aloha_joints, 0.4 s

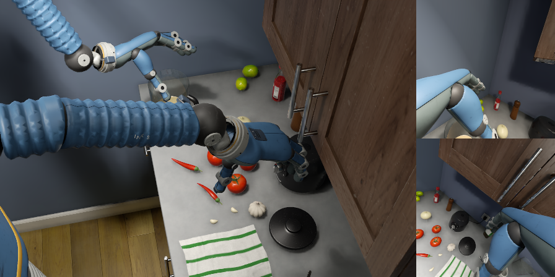R joints 152 0 0 86 1 -28 -1, 808 -263 1333, 0 0 -100, 100 0 0, 154, tips 26 -17 196, 37 167 199, 7 168 200, -22 168 194. L joints 141 17 11 121 13 49 23, 797 258 1212, 63 -41 -66, -70 -66 -26, 154, tips 27 17 196, 37 -167 198, 7 -168 200, -22 -169 194. Torso joints 386. Camera 425 -872 2362, 24 57 -78, 92 -39 0
[2.468, 0.300, 0.193, 2.111, 0.222, 0.861, 0.396, 1.00, 0.027, 0.017, 0.196, 0.037, -0.167, 0.198, 0.007, -0.168, 0.200, -0.022, -0.169, 0.194, 2.645, -0.004, -0.008, 1.502, 0.021, -0.492, -0.018, 1.00, 0.026, -0.017, 0.196, 0.037, 0.167, 0.199, 0.007, 0.168, 0.200, -0.022, 0.168, 0.194, 0.386]

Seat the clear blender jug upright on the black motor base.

[2.314, 0.403, 0.275, 2.192, 0.179, 1.230, 0.599, 1.00, 0.026, 0.017, 0.196, 0.037, -0.167, 0.198, 0.007, -0.168, 0.200, -0.022, -0.169, 0.194, 2.645, -0.005, -0.009, 1.502, 0.021, -0.492, -0.018, 1.00, 0.026, -0.017, 0.196, 0.037, 0.167, 0.199, 0.007, 0.168, 0.200, -0.022, 0.168, 0.194, 0.386]
